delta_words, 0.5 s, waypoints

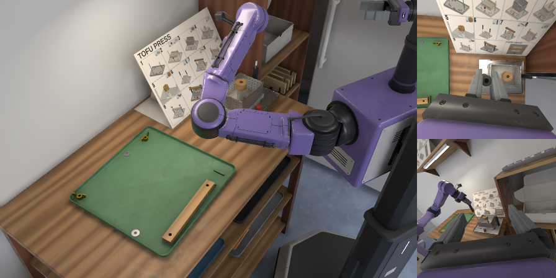R 531 677 1309, -99 7 15, 16 18 97, 94. L 58 786 1181, -34 89 32, 69 0 72, 21. Base. Camera 1055, 0 70 71, 100 0 0

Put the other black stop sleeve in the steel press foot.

R left 1 up 1 near 1 tipaway 0 L right 2 down 104 away 2 cw 1 close 21 B500500500
